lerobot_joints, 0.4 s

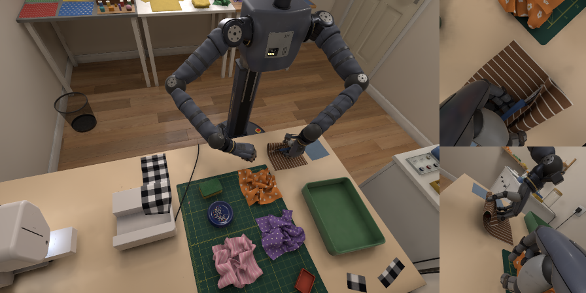R joints 23 57 -46 93 118 -46 -80, 466 -209 804, 11 35 -93, 27 89 37, 12, tips 15 28 124, 15 66 125, 6 44 74, -10 41 65, -21 39 60. L joints 72 13 -102 75 89 -72 56, 438 5 787, -74 3 -67, -66 11 74, 35, tips 15 -22 125, 21 -72 125, 4 -71 125, -12 -70 122, -28 -67 109. Torso joints 710. Base. Camera 954 -574 1677, -54 23 -81, 28 96 8
{"right_j1.pos": 22.8, "right_j2.pos": 56.7, "right_j3.pos": -45.8, "right_j4.pos": 92.6, "right_j5.pos": 118.3, "right_j6.pos": -45.5, "right_j7.pos": -80.3, "right_grip.pos": 12, "right_thumb_x.pos": 14.9, "right_thumb_y.pos": 27.8, "right_thumb_z.pos": 124.4, "right_index_x.pos": 15.3, "right_index_y.pos": 65.7, "right_index_z.pos": 125.4, "right_middle_x.pos": 6.0, "right_middle_y.pos": 43.6, "right_middle_z.pos": 74.2, "right_ring_x.pos": -9.9, "right_ring_y.pos": 40.6, "right_ring_z.pos": 65.5, "right_little_x.pos": -21.4, "right_little_y.pos": 38.7, "right_little_z.pos": 59.6, "left_j1.pos": 72.0, "left_j2.pos": 13.5, "left_j3.pos": -102.5, "left_j4.pos": 74.9, "left_j5.pos": 88.6, "left_j6.pos": -72.3, "left_j7.pos": 56.0, "left_grip.pos": 36, "left_thumb_x.pos": 15.4, "left_thumb_y.pos": -21.7, "left_thumb_z.pos": 124.7, "left_index_x.pos": 20.8, "left_index_y.pos": -71.9, "left_index_z.pos": 125.5, "left_middle_x.pos": 4.0, "left_middle_y.pos": -71.0, "left_middle_z.pos": 125.1, "left_ring_x.pos": -12.4, "left_ring_y.pos": -69.7, "left_ring_z.pos": 121.6, "left_little_x.pos": -27.6, "left_little_y.pos": -66.7, "left_little_z.pos": 109.2, "t1.pos": 709.6, "forward.pos": 0.0, "left.pos": 0.0, "turn_left.pos": 0.0}

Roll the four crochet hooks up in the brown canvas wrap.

{"right_j1.pos": 22.8, "right_j2.pos": 56.7, "right_j3.pos": -45.8, "right_j4.pos": 92.6, "right_j5.pos": 118.3, "right_j6.pos": -45.5, "right_j7.pos": -80.3, "right_grip.pos": 12, "right_thumb_x.pos": 14.8, "right_thumb_y.pos": 27.3, "right_thumb_z.pos": 124.7, "right_index_x.pos": 15.2, "right_index_y.pos": 65.5, "right_index_z.pos": 125.3, "right_middle_x.pos": 6.0, "right_middle_y.pos": 43.7, "right_middle_z.pos": 74.4, "right_ring_x.pos": -9.9, "right_ring_y.pos": 40.7, "right_ring_z.pos": 65.6, "right_little_x.pos": -20.8, "right_little_y.pos": 39.5, "right_little_z.pos": 59.0, "left_j1.pos": 70.4, "left_j2.pos": 10.8, "left_j3.pos": -100.5, "left_j4.pos": 66.5, "left_j5.pos": 94.5, "left_j6.pos": -77.1, "left_j7.pos": 48.9, "left_grip.pos": 21, "left_thumb_x.pos": 16.2, "left_thumb_y.pos": -36.7, "left_thumb_z.pos": 121.7, "left_index_x.pos": 20.7, "left_index_y.pos": -63.6, "left_index_z.pos": 123.8, "left_middle_x.pos": 4.1, "left_middle_y.pos": -68.0, "left_middle_z.pos": 124.0, "left_ring_x.pos": -12.3, "left_ring_y.pos": -68.4, "left_ring_z.pos": 121.8, "left_little_x.pos": -27.6, "left_little_y.pos": -66.6, "left_little_z.pos": 109.1, "t1.pos": 709.6, "forward.pos": 0.0, "left.pos": 0.0, "turn_left.pos": 0.0}
